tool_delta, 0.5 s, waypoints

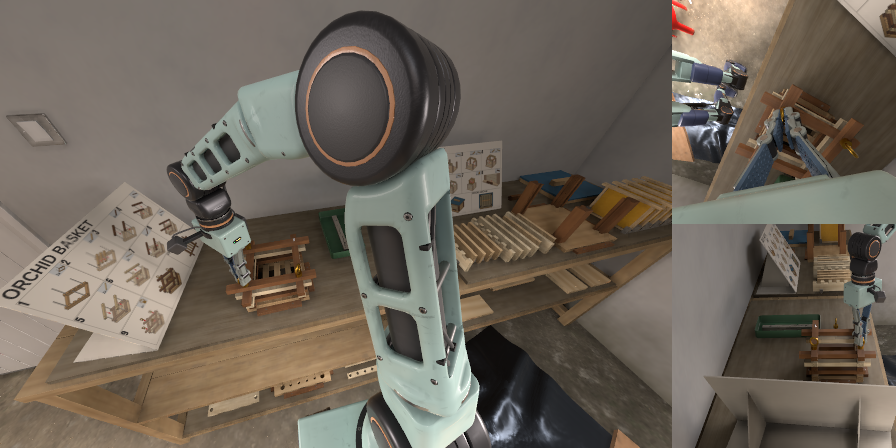R -238 465 350, 0 100 0, -84 0 54, 5. Base. Camera 629, 0 64 77, 100 0 0

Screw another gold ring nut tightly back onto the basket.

R500500500501499597536 B500500500
